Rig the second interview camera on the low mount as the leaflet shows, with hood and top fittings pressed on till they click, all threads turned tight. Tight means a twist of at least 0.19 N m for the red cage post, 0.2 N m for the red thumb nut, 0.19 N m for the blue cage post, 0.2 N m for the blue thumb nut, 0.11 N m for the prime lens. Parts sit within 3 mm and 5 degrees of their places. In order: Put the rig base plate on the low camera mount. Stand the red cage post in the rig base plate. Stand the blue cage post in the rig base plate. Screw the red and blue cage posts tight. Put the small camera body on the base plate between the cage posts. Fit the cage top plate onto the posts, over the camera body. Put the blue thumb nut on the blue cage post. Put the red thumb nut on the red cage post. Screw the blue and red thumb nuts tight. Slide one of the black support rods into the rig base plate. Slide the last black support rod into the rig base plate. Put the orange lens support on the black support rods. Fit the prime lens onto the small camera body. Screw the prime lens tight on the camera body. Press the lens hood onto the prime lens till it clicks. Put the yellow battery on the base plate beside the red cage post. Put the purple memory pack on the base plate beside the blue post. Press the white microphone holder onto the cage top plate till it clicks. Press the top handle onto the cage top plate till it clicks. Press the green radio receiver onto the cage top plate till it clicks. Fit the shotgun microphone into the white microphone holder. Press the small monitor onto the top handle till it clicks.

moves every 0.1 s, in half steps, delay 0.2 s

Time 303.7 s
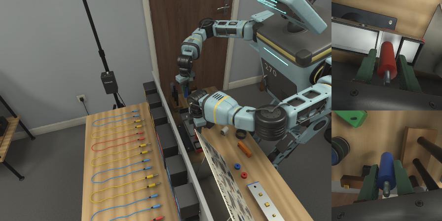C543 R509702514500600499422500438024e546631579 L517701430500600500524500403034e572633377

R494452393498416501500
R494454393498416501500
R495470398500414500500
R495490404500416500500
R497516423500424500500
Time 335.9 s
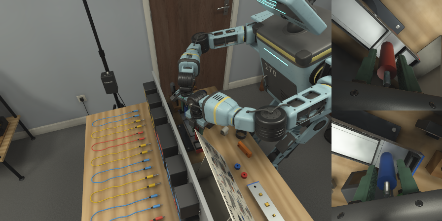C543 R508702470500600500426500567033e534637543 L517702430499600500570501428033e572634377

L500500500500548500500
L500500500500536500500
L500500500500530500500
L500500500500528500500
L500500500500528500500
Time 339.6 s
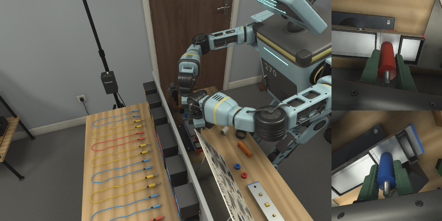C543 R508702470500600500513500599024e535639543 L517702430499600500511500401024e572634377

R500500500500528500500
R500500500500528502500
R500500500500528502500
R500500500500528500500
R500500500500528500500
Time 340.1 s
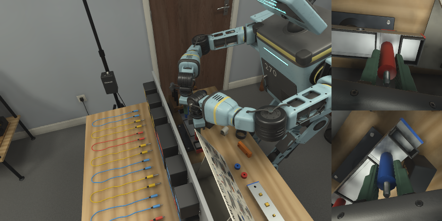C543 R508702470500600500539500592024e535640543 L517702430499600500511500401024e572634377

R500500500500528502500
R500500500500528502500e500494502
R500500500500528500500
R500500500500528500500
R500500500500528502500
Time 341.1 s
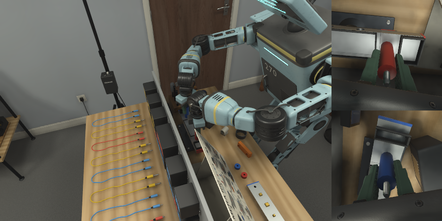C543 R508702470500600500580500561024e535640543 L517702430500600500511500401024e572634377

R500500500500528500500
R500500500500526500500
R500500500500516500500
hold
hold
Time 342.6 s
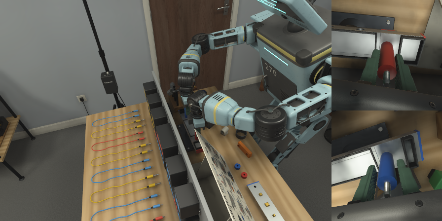C543 R508702470500600500475500597034e535638542 L517702430500600500511500401024e572634377

R500500500500438500500
R500500500500478500500
hold
hold
R500498500500512500466
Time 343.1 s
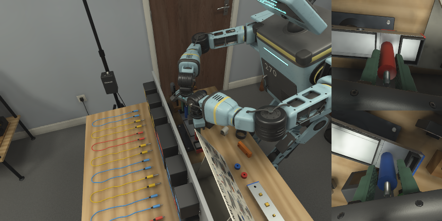C543 R508702470500600500426500567034e534637542 L517702430500600500511500401024e572634377

R500500500500524500500
R500500500500528500500
R500500500500528500500
R500500500500528500500
R500500500500528500500
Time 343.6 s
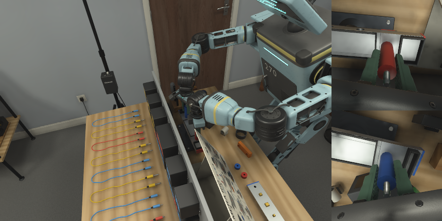C543 R508702470500600500440500580024e535637542 L517702430500600500511500401024e572634377

R500500500500528500500
R500500500500528500500
R500500500500528500500
R500500500500528500500
R500500500500528500500
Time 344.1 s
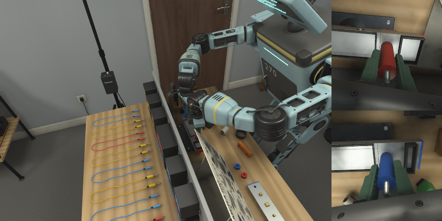C543 R508702470500600500463500593024e535638542 L517702430500600500511500401024e572634377

R500500500500496500500 L500500500500500500500
hold
hold
hold
hold
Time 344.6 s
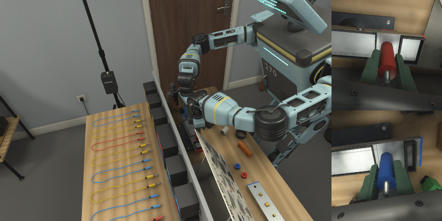C543 R507702470500600500467500594024e535638543 L517702430499600500511500401024e572634377

R500500500500504500500
R500500500500510500500
hold
hold
R500500500500504500510 L500500500500500500510
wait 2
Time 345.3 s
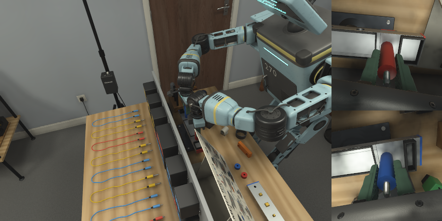C543 R508702470500600500470500596030e535638543 L517702430499600500511500401025e572634377

R500498500 L500498500
R500492500 L500492500
R500482500 L500480500
R500466500 L500462500
R502452500500500500535 L502448500500502500540
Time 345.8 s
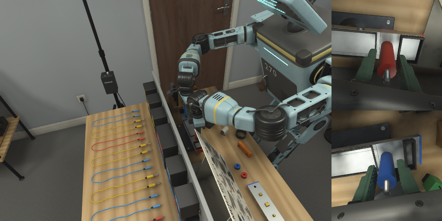C543 R508700470500600500472500596034e535638543 L517700429500600500511500401034e572633377

R508448502500508500500 L517446498500506500540
R519456505500522500500 L533454492500512500536
R537480507500544500500 L556474475500522500500
R555510512500564500500 L571496456500530500500e542490432
R567536511500578500500 L574514434500538498500e555496421
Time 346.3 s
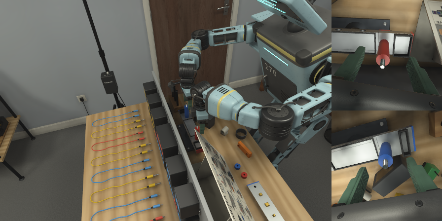C543 R510689471500600499483501599069e534633545 L522689428499600500504500400076e574628373

R572548508500586500500 L570522419500542498500e564502419
R569556505500584498500e512552511 L567530405500544498500e574510418
R559554502500578498500e515560508 L565530399500544500500e584510420
R541542502500560500500 L566532395500546500500e593510426
R524528504500538500500 L566536395500546500500e594510437
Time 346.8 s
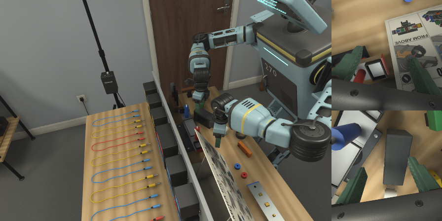C543 R530702473500600500559500581069e537644551 L543694405499600500463500407077e594628348

R512514503500520500500 L563538396500546500500e596508446
L565542399499546498500e598506453
L565542399498546500500e598504461
L566546401500546500500e598506469
L566550403500546500500e595506476
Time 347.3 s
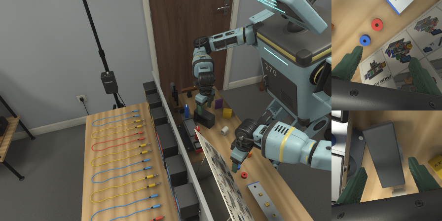C543 R533706474500600499573500568069e538647552 L560705377499600500428499431077e621630333

L563550404500546500500e586502485
L557548411498544500500
L547542419498538500500
L535534441500528500500
L521520464500518500500
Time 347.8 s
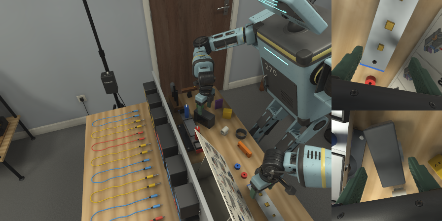C543 R533706474500600500573500568069e538647551 L576718352500600500406500465077e643631329

L509508482500510500500
hold
hold
hold
R500512502
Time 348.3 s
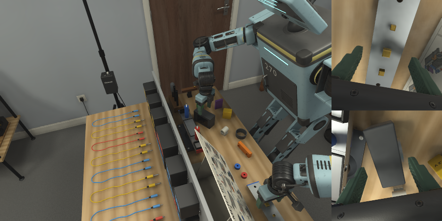C543 R533706474500600500573500568069e538647551 L579721347500600500404500474077e646631329

R500526502500498500500
R500532502
R500530502500498500500
R500524500
R500516500500500500460
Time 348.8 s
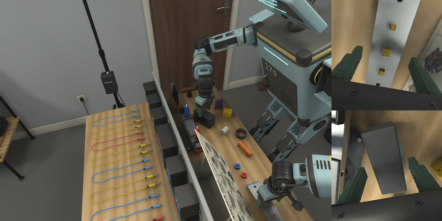C543 R533711474500600500572500569069e539649551 L579720347500600500404500474077e646631329

R500506500500500500460
R500502500500500500460
R500500500500500500460
R500500500500500500490
R500500500500500500490
R500500500500500500490
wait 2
R500492500
R500482500
R500462500
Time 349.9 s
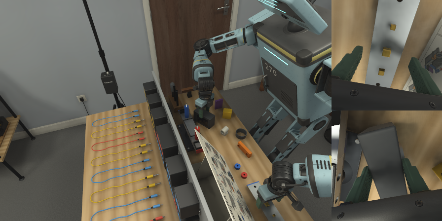C543 R533714474500600500572500569050e539651551 L579720347500600500404500474077e646631329

R500446498
R500430490500504500500
R501426478500508500500
R498426458500514500500
R490430442500522500500
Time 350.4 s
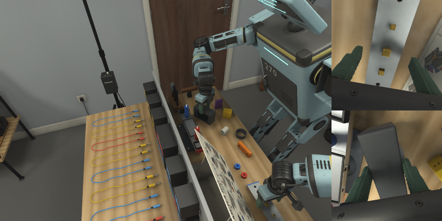C543 R533701473500600500573500568050e537645550 L579720347500600500404500474077e646631329

R472434429500530502500
R456442427500534502500
R441460438500536500500
R432484452500536500500
R436514467500532502500
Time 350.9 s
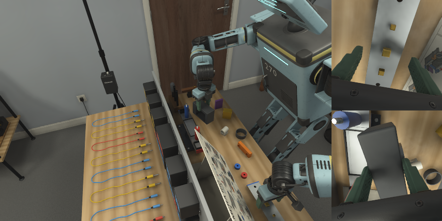C543 R528686458500600500586500551050e534639535 L579720347500600500404500474077e646631329

R448534479500528502500
R468538490500520500500
R485528494500512502500
R494514499
hold
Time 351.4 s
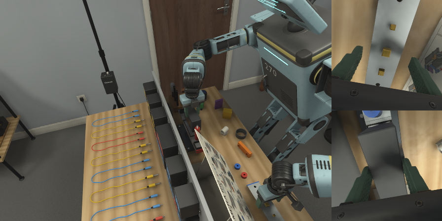C543 R513690449501600500597499524050e535640523 L579721347500600500404500474077e646631329

hold
hold
R501500502
hold
R500502500498500500500
R500504500
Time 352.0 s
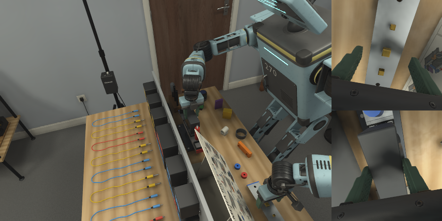C543 R513692449500600500597500523050e536640524 L579720347500600500404500474077e646631329

R501506502
R502506500
R500506500
R500506500
R500506500
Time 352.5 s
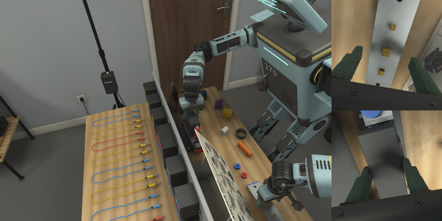C543 R513694450500600499597500523050e536642524 L579720347500600500404500474077e646631329

R500504500
hold
hold
R500496500
hold
hold
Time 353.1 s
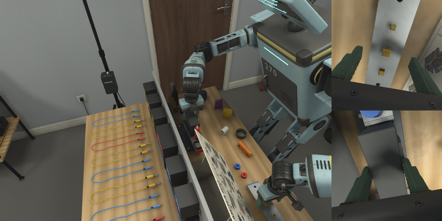C543 R513695450500600499597500523050e536642524 L579721347500600500404500474077e646631329

hold
R500502500500500500510 L502514500
R500504500 L502528500
L500534500
L498532500
L500526500
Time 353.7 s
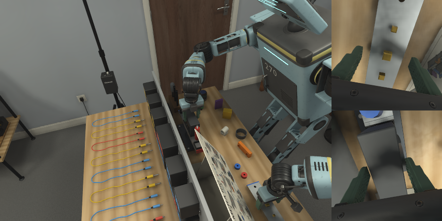C543 R513695449500600499597500523060e536642524 L579725347500600500404500474077e644632329

L500514500500500500460
L502506500500500500460
L500502500500500500460
L500500500500500500460
L500500500500500500490
